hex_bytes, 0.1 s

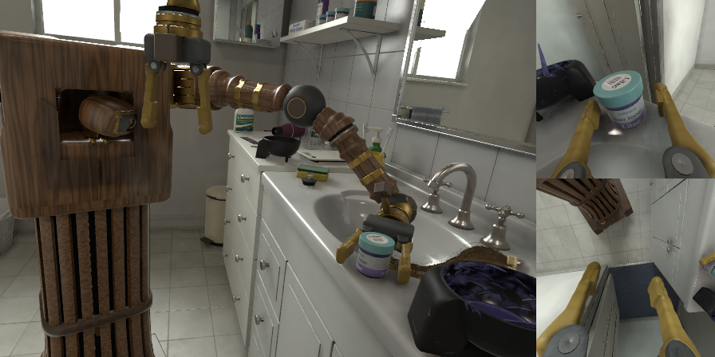R -135 74 540, 0 100 0, 99 0 -16, 76. L 192 266 500, -49 14 -86, -87 0 49, 84. Camera 285, 2 27 96, 100 -9 0

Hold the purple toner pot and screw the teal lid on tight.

8008008008008008003DD84C7FF7E080080080029B
